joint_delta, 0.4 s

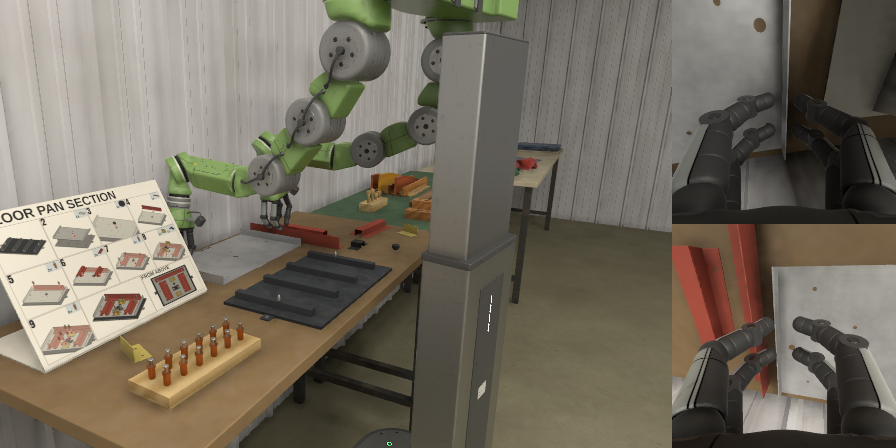R joints -23 11 42 42 127 121 60, 547 -50 920, 3 -20 -98, -19 96 -20, 18, tips 18 -17 147, 18 17 147, -18 17 147, -18 -17 147. L joints 7 34 -4 63 26 -115 -50, 584 315 879, -4 20 -98, -17 96 21, 18, tips 18 17 146, 18 -17 147, -18 -17 147, -18 17 147. Torso joints 827. Base. Camera -545 1071 1352, 59 -76 -27, -79 -61 2

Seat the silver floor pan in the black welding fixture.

R500500500500500500500501t500500500i500500499m500500500r500500500 L499502495491489520492497t500498500i500503500m500503500r500497500 B500500500
